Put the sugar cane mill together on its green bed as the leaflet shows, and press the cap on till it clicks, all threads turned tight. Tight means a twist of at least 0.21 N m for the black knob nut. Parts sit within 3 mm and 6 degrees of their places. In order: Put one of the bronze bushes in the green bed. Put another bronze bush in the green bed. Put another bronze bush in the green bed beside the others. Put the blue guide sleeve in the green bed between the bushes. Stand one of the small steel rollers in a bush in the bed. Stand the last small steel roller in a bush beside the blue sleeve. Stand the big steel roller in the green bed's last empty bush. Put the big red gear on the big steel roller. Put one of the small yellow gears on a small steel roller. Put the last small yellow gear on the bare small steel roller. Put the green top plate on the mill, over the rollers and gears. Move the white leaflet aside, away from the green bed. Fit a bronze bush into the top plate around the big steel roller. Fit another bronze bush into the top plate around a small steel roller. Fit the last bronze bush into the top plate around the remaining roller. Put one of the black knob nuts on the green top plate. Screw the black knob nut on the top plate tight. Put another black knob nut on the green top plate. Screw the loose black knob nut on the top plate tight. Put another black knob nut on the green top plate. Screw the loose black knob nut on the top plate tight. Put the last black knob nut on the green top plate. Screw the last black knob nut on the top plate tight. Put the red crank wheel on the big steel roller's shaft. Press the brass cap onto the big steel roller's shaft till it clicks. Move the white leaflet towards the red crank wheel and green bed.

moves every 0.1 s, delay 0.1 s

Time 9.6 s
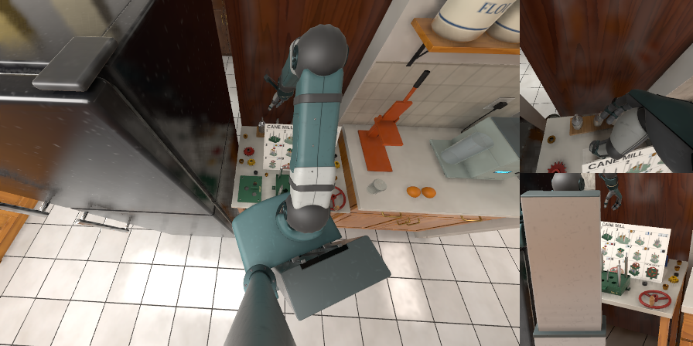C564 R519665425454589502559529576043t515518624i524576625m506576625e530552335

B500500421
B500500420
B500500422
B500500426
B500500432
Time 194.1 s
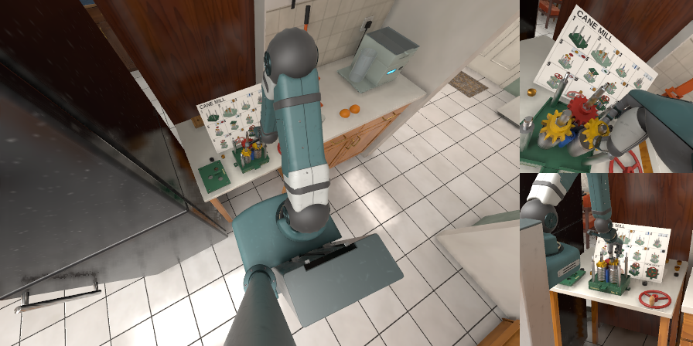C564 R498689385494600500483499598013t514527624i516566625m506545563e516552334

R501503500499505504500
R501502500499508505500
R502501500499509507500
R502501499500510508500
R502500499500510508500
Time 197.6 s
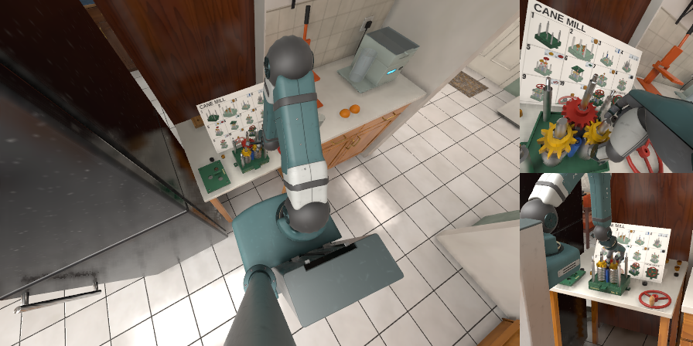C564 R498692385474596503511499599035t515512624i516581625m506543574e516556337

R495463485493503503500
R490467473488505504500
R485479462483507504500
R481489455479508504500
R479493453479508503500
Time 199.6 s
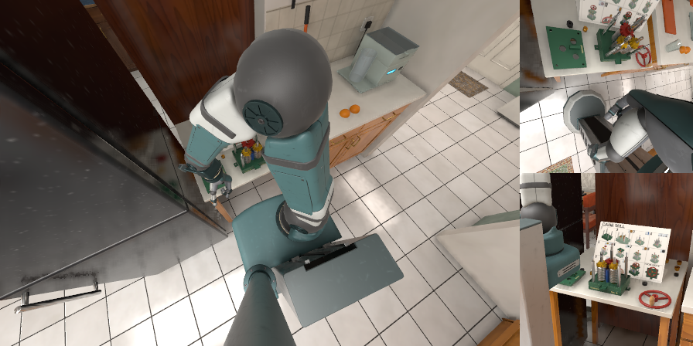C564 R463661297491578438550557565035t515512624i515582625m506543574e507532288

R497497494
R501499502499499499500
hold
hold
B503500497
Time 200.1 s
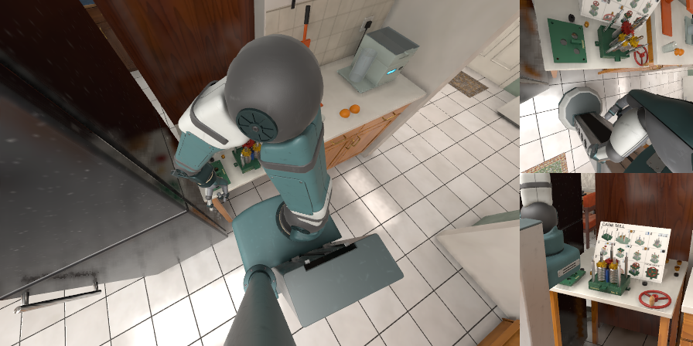C564 R462660294496578437551556565035t515512624i515582625m506543574e504532286

B511500488
B524499475
B537499462
B548498451
B557497442
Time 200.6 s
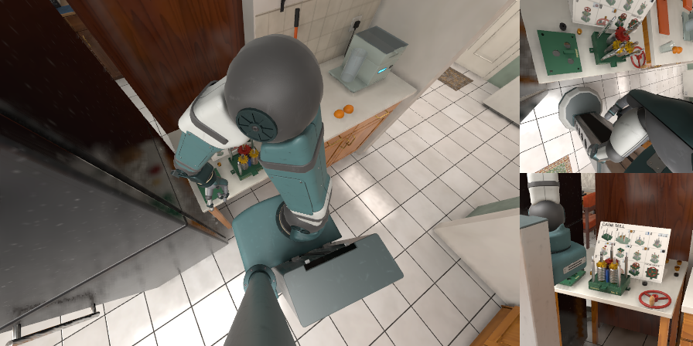C564 R462660294496578437551556565035t515512624i515582625m506543574e505532284

R501500502500501500500 B563496435
B567496432
B568496431
B566496433
B561496437
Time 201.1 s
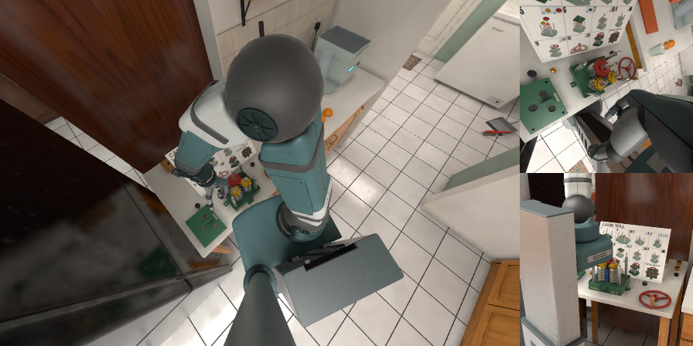C564 R462660294495578437552556565035t515512624i515582625m506543574e505532286

B554497445
B545498455
B533499467
B520499479
hold
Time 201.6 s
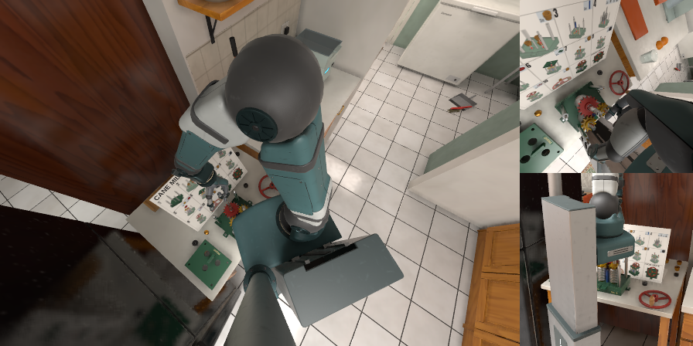C564 R463660294495578437552556565035t515512624i515582625m506543574e505532284

R500499496
R500500497500499500500
hold
hold
hold
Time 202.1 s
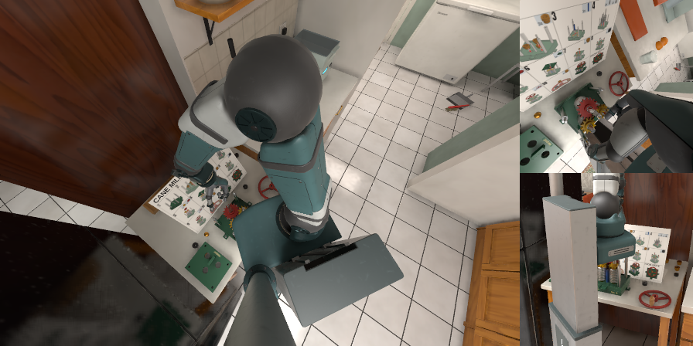C564 R462660294496578437551556565035t515512624i515582625m506543574e504532286

hold
hold
hold
R496503489500499496500
R492506476501498492500
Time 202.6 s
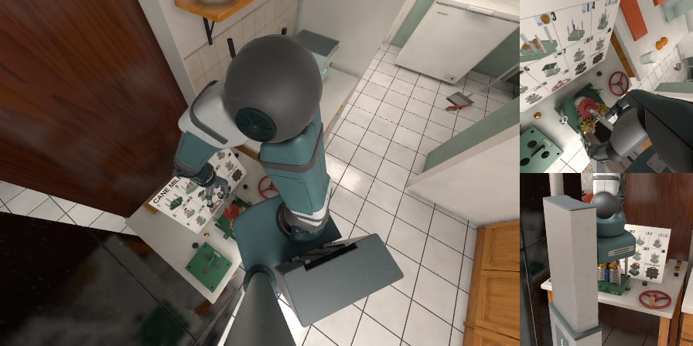C564 R462660294496578437552556565035t515512624i515582625m506543574e504532286

R487513464502497488500
R485520459503497486500
R485528460504496487500
R486534465505496490500
R488540469505496492500
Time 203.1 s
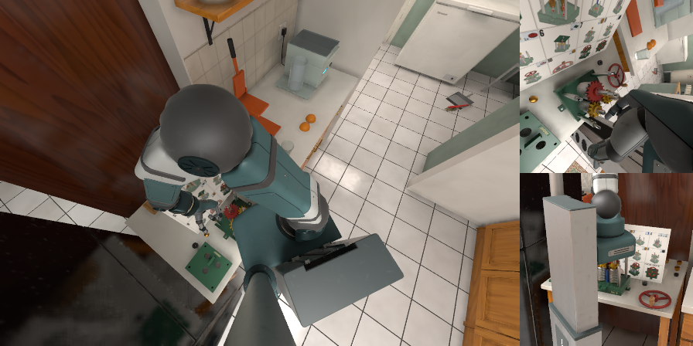C564 R456670275517580442558540571035t515512624i515582625m506543574e487540280

R488543472505496493500
R488543473505497495500
R488543473505497495500
R489543472506497496500
R489544472506498496500
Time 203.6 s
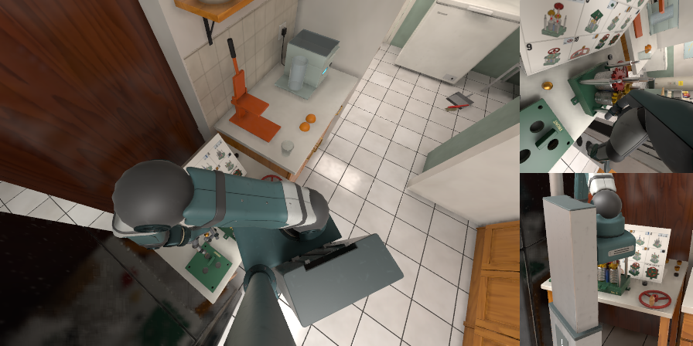C564 R450694258531582452557524579035t515512624i515582625m506543574e462564265

R489541474506498497500
R490537477505499497500
R492530483504499498500
R495524488503500499500
R497515494502500500500
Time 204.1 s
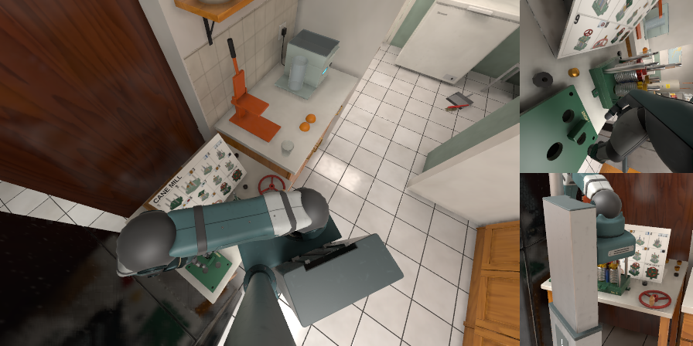C564 R446711247537584460556514582035t515512624i515582625m506543574e455581255

R499509499
hold
R500501501
hold
hold
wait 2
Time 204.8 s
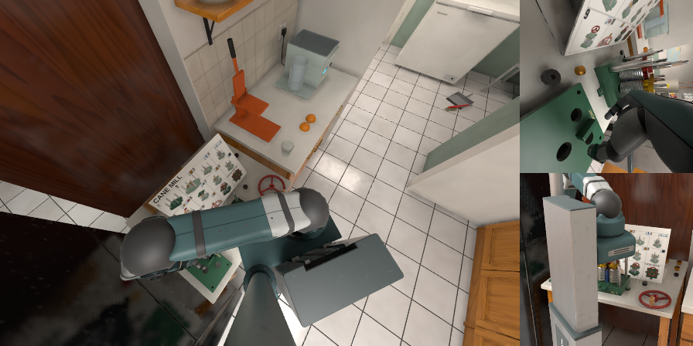C564 R445714246536585461556513582035t515512624i515582625m506543574e453586253

hold
R500505500
R501509499
R501513499
R500514499
R500513499
R500510500500500501500
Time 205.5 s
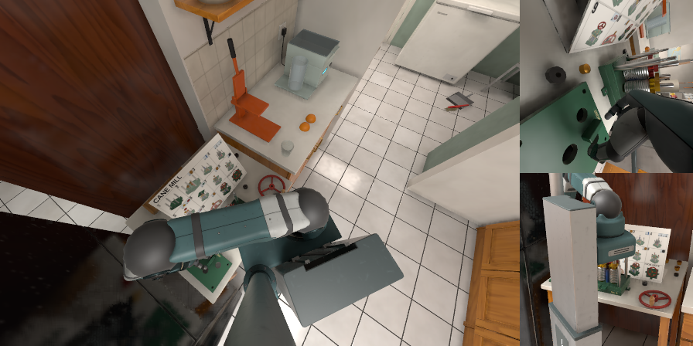C564 R445720246537585462556513582035t515512624i515582625m506543574e452591252

R501507500
R501504500
R500502500
R500501500
Ri501499500
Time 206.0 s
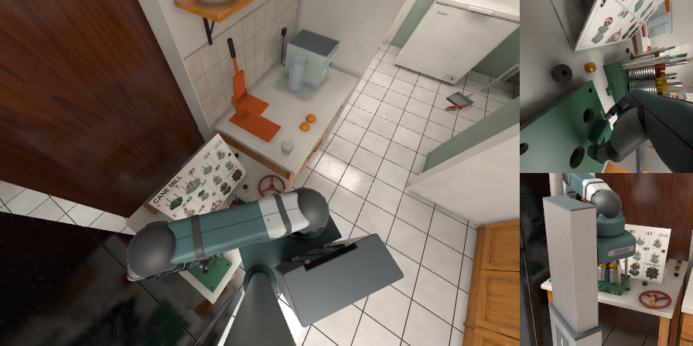C564 R445722246536585462556513582035t515512624i514582625m506543574e451593252

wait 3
Ri501499501
hold
hold
Rt500505501i501495500
Ri500495500
Rt500505500
Rt500504500i501495500
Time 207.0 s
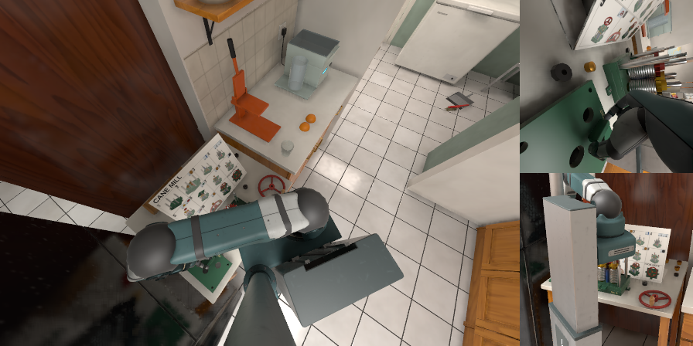C564 R446722246536585462556513582030t515516625i515579626m506543574e451593252

Rt500499500i501494500
Ri501494500
Ri501494500
Ri500493500
Ri500493500
Rt500506499i501494499
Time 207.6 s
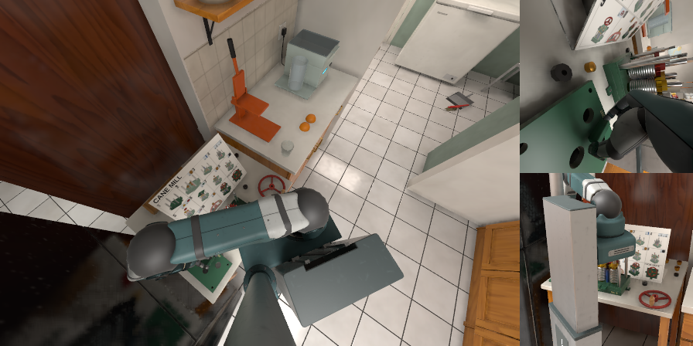C564 R446722246536585462556513582028t515515625i515573626m506543574e451593252

Rt501517497i502484496m500500498
Rt502527494i504474492m500500497
Rt502526494i504474491m500500497
Rt501517497i503482495m500500497
Rt501518497i503481495m500500497
Rt501521496i503479494m500500497
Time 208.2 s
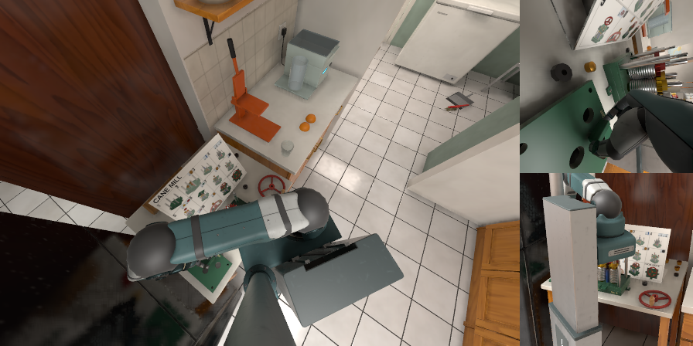C564 R446723246536585462556513582025t516517624i515571625m506543569e451593252

R499497500t501524494i503476492m500500497
R499491501500501501500t502527493i504473491m500500497
R499481503t502529492i504472490m500500497
R499470507501503501500m500500497
R497462513501505501500t498528493m500501498
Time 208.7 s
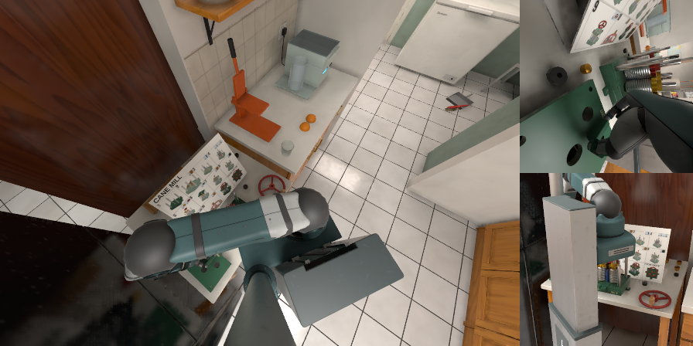C564 R445716247534586462557513581024t519517624i516570625m506543565e453587253

R495456521501508501500
R493454527501510502500
R493455529502512502500
R494457529502512502500
R493457528502512502500
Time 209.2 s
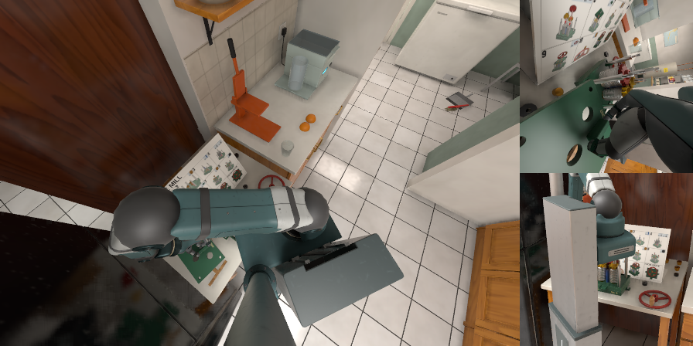C564 R442697258526588459569513571025t519517625i516570625m506544564e457572263

R493457528502512502500
R493457528502512502500
R493457528503512501500t497529492m500501499
R493457528502511501500
R493457528502511502500
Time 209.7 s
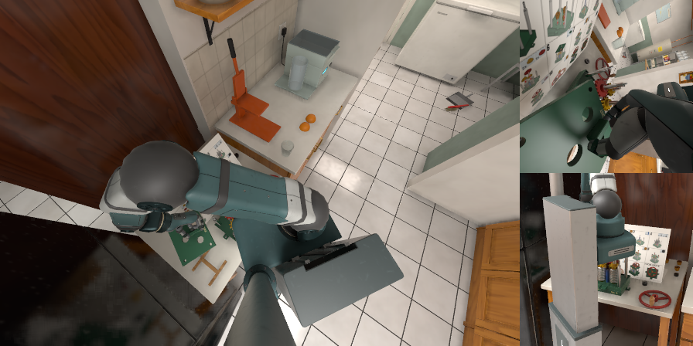C564 R438675273514590459583512555025t518517624i516570625m506545563e466557275

R493457528503511502500
R493458529503512502500
R494461531503512501500
R495466534503513501500
R497474538503514502500
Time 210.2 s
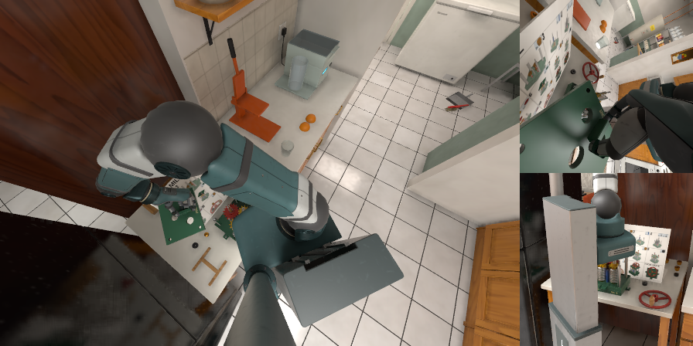C564 R434655288504592461592512537025t516517624i516570625m506545563e476548283

R499482540503514502500
R501490541503515501500
R502495540503515501500
R503499539503514502500
R503500534503512502500
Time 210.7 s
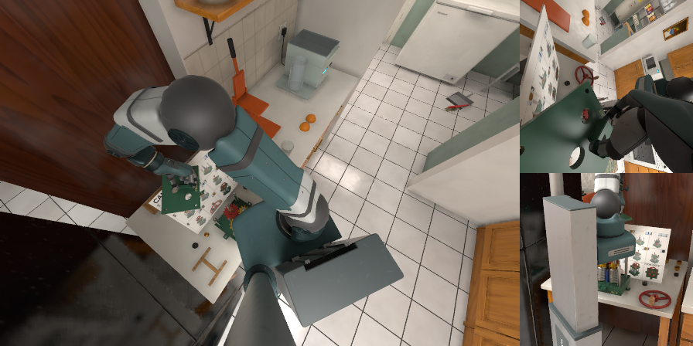C564 R434649309493594467599512512025t516517624i516570625m506545563e480547293

R502500528503510501500
R501500519502507501500
hold
R501498501501501501500t501528492
hold
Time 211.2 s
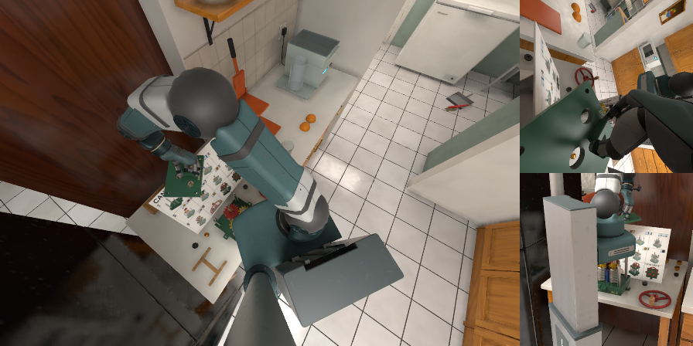C564 R434650320488595471599513500025t516517624i516570625m506545563e481548299

hold
B498500500
B491500498
B480500495
B468500489
